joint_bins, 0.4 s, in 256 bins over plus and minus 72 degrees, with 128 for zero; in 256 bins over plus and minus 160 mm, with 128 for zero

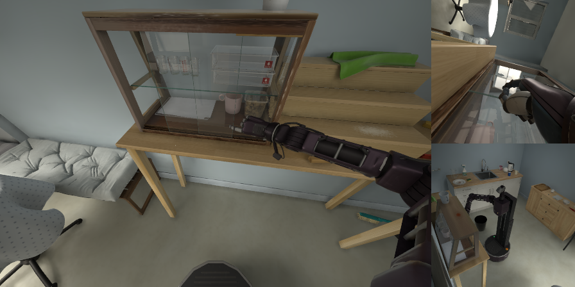R joints 81 60 -92 109 38 -4 -19, 583 -115 1099, 89 16 -42, -6 97 24, 0, tips 27 65 79, 25 93 102, 5 34 54, -8 32 50, -19 32 45. Torso joints 726. Base. Head 0 45. Camera 133 -3 1449, 71 0 -71, 0 -100 0

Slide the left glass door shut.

139 133 113 127 130 137 129 0 128 128 128 128 128 128 128 128 128 128 128 128 128 128 128 128 128 128 128 128 128
